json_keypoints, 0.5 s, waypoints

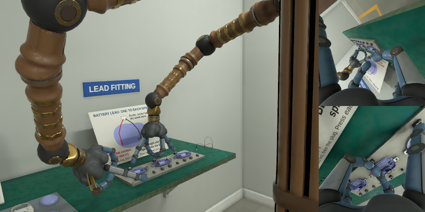R 602 70 890, 0 3 -100, -100 0 0, 1, tips 0 -10 163, 136 0 166, 0 11 163, -130 0 170. L 452 395 948, 24 -80 -55, -16 52 -84, 12, tips 0 16 163, 146 -1 158, 0 -16 163, -146 0 158. Base. Camera -320 846 1302, 74 -66 -13, -67 -74 -4
{"right": {"points": [602.1, 66.3, 1009.6, 612.8, 70.3, 889.7, 591.9, 70.4, 889.6], "thumb": [0.0, -9.8, 163.2], "index": [135.9, 0.1, 166.2], "middle": [0.1, 10.7, 163.3], "ring": [-129.9, -0.2, 169.7]}, "left": {"points": [423.3, 490.8, 1013.6, 449.8, 403.3, 934.2, 455.1, 386.3, 961.3], "thumb": [0.0, 15.9, 163.1], "index": [145.7, -0.6, 157.8], "middle": [0.2, -16.2, 162.7], "ring": [-146.0, 0.0, 157.6]}, "base": [0.0, 0.0, 0.000]}

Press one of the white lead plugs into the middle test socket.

{"right": {"points": [602.5, 69.6, 1003.8, 613.4, 72.3, 883.9, 593.4, 73.3, 883.7], "thumb": [0.0, -6.6, 160.7], "index": [136.7, 0.1, 165.8], "middle": [0.1, 5.9, 160.2], "ring": [-129.6, -0.2, 169.9]}, "left": {"points": [423.7, 490.9, 1013.4, 450.1, 403.3, 934.0, 455.4, 386.4, 961.1], "thumb": [0.0, 15.8, 163.1], "index": [145.5, -0.5, 157.6], "middle": [0.2, -16.1, 162.8], "ring": [-146.1, 0.0, 157.8]}, "base": [0.1, 0.0, 0.000]}
